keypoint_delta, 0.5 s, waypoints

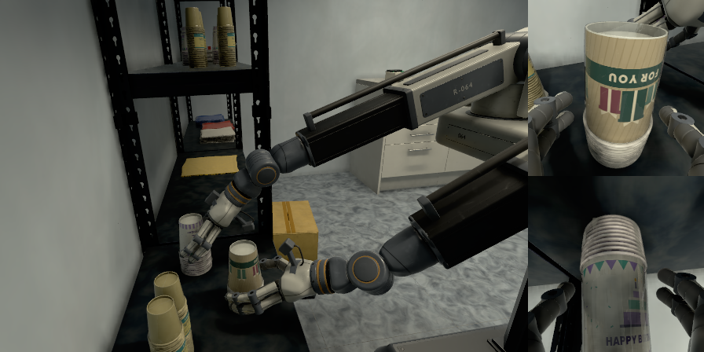R -179 408 632, -69 73 -3, 3 -1 -100, 90, tips 0 -54 145, 12 53 146, -12 53 146. L -46 428 509, -87 34 35, 37 0 93, 95, tips 0 57 145, 12 -55 147, -12 -55 147. Camera 482, -1 36 93, 100 3 0

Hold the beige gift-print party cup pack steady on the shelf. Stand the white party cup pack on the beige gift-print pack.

R501501501501499486500499514t500506500i500491500m500491500 L500501499495501487505501513t500495500i500508500m500508500
